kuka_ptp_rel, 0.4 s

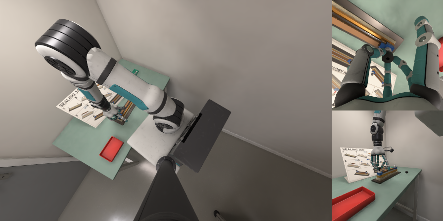R joints -20 38 123 0 19 -59, 453 143 105, 0 0 -100, 19 98 0, 24, tips 0 -20 146, 89 -29 145, 12 16 146, -12 16 145, -100 -32 140. Torso joints 857. Base. Camera -25 143 927, 21 -29 -93, -81 -59 0

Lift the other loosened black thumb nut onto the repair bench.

PTP_REL {A1 -0.04, A2 -2.16, A3 0.65, A4 -0.03, A5 1.55, A6 -3.52}
GRIP(9.7)
SET_thumb({thumb_x 0.0, thumb_y -1.4, thumb_z 1.2})
SET_middle({middle_x -0.7, middle_y 2.4, middle_z 0.5})
SET_ring({ring_x -0.6, ring_y 1.4, ring_z 1.4})
